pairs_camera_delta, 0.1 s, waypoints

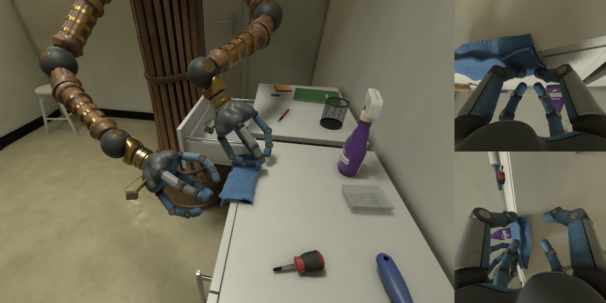R -60 114 586, 87 48 -8, 4 10 99, 78, tips 0 -49 179, 49 0 179, 0 49 179, -48 0 179. L 91 16 640, 56 81 14, -7 -13 99, 29, tips 0 25 179, 25 0 179, 0 -24 179, -24 0 179. Camera 1223, -1 -81 -59

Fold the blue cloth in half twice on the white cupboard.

R: position x=+7 y=-7 z=-5 rotation rx=+0.2 ry=+0.1 rz=-0.1 grip=-32 thumb thumb_x=+0 thumb_y=+18 thumb_z=+0 index index_x=-16 index_y=+0 index_z=+0 middle middle_x=+0 middle_y=-16 middle_z=+0 ring ring_x=+16 ring_y=+0 ring_z=+0 | L: position x=+0 y=+3 z=+2 rotation rx=+0.0 ry=+0.0 rz=+0.0 grip=+5 thumb thumb_x=+0 thumb_y=+5 thumb_z=+2 index index_x=+1 index_y=+1 index_z=+0 middle middle_x=+0 middle_y=+0 middle_z=+1 ring ring_x=-1 ring_y=+0 ring_z=+0
